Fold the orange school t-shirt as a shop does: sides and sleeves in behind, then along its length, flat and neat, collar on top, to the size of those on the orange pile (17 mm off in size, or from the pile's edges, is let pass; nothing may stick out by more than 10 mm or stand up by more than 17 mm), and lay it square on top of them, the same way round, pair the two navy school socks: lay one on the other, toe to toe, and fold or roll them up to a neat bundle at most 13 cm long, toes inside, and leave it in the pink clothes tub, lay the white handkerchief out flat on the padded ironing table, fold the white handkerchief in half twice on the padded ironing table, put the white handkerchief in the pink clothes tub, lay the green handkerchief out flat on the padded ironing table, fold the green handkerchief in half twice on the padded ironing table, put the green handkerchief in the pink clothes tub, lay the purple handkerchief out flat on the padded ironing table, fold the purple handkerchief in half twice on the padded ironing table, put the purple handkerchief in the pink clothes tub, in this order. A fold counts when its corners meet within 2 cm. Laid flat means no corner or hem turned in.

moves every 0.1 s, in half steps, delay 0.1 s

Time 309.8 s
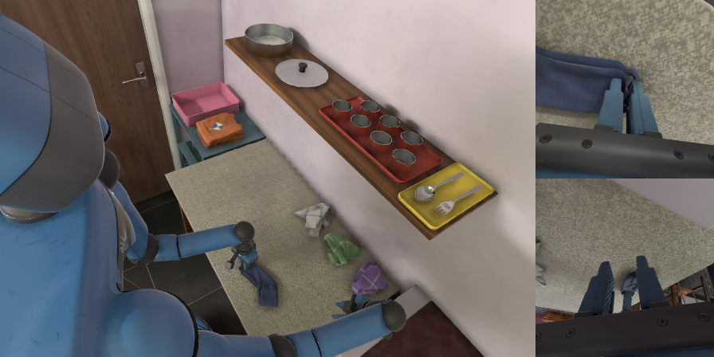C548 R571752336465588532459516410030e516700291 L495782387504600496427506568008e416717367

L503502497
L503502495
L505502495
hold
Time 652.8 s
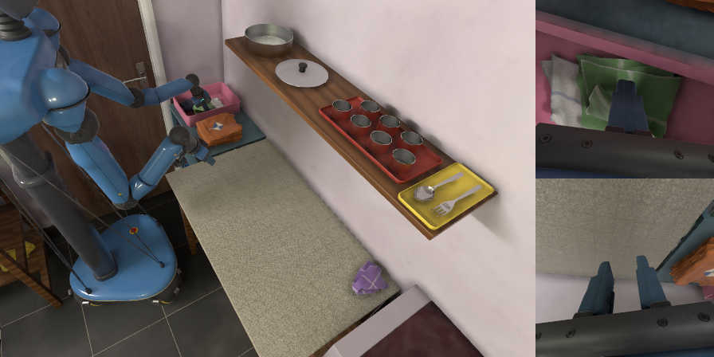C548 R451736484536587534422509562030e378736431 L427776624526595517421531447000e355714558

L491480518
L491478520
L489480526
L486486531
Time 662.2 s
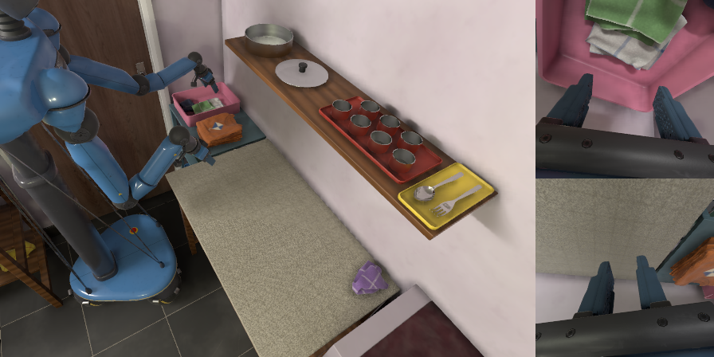C548 R451736484537587534422509562030e378736431 L433749643527591533423500564074e361702567

R500516500e500516500 L500514498e500516500
R500532500e500534500 L500532500e500534500
R500544500e498542500 L500546500e500542500
R500550500e493542496 L500552502e498542500
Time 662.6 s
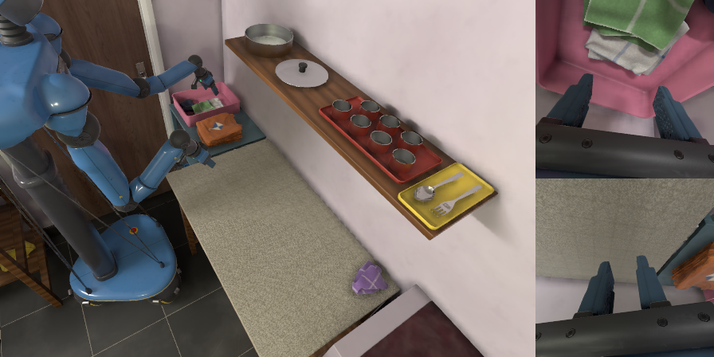C548 R451741484537587534422509562030e377740431 L433754643527591533423500564074e361706567

R500546500e495540497 L500546500e500542500
R498538500e500540500 L500538500e500540500
R498536500e502540500 L500536500e500540500
R500536500e502540500 L498534500e500542500
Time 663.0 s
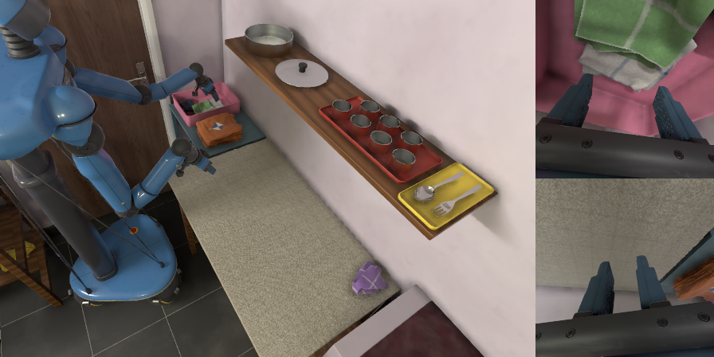C548 R451751484537587534422509562030e377749430 L433765643527591533423500564074e361715567

R500526500e509538506 L500524500e500540500
L500510500
hold
hold
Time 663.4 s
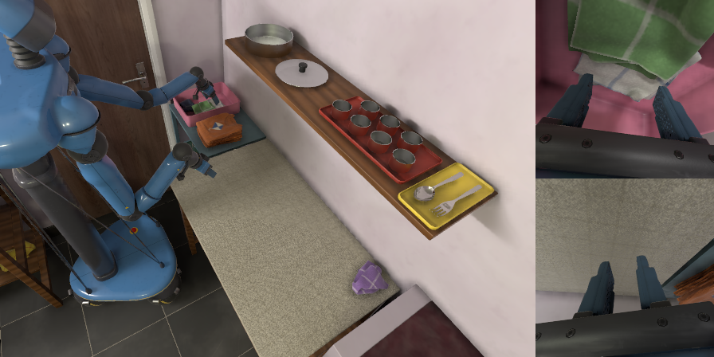C548 R451756484537587534422509562030e378756431 L433769643527591533423500564074e361723567

hold
hold
L497514503
L492528506
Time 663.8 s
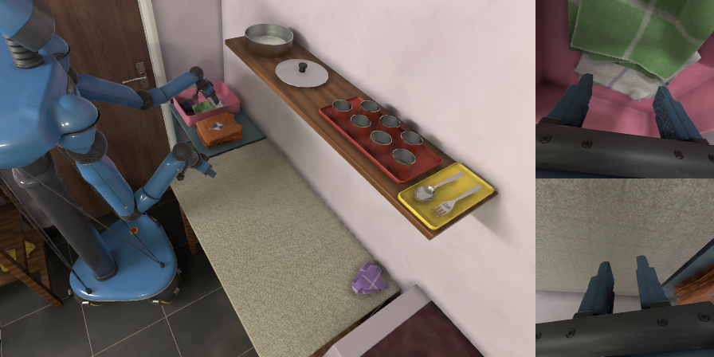C548 R451756484537587534422509562030e378756431 L433769643527591533423500564074e361722567

L490532508
L492528506
L495524503
L498520501
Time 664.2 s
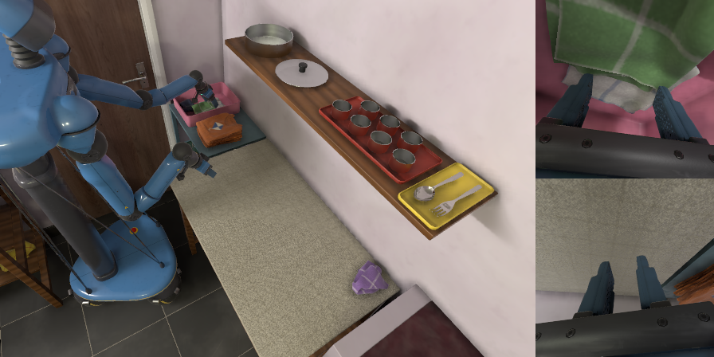C548 R451756484537587534422509562030e378756431 L431776645527591533423500564074e360723567

L498518500
L500516500500500500504
L500510498
L503504497500500500508
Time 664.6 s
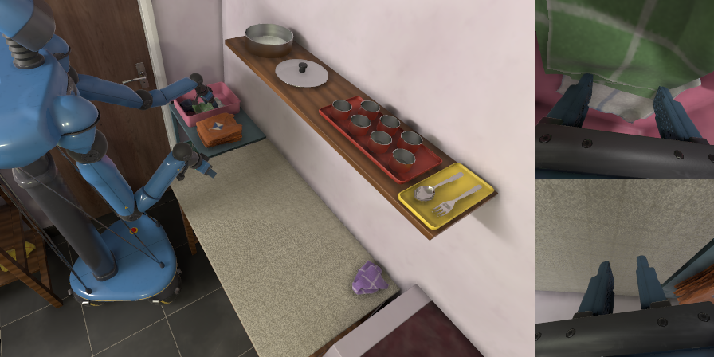C548 R451756484537587534422509562030e378756431 L431779645527591533423500564074e360723568

L503504497
L503504495500500500504
L505504495
L505504495498500500505
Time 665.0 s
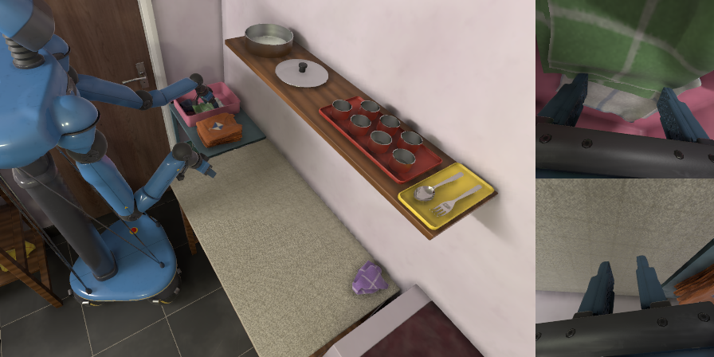C548 R451756484537587534422509562030e378756431 L431779644527590533423500564085e360723567

hold
L503504497500500502504
L505504495
hold
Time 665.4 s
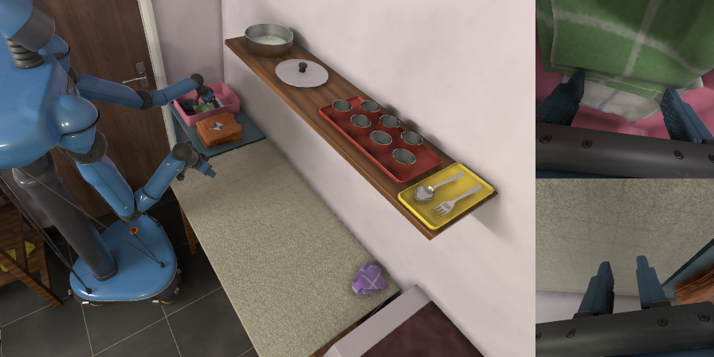C548 R451756484537587534422509562030e378756431 L432779643527591532423500564093e361722567

hold
L500500498
L500488498
L500474498
L500464500
